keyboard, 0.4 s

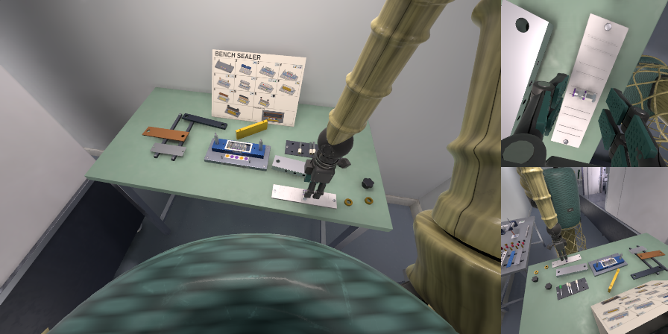R 217 619 366, -1 100 1, -15 0 -99, 52. Base. Head -3 54. Camera 695, 0 81 59, 100 0 0

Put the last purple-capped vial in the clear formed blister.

> d3 f8 s3
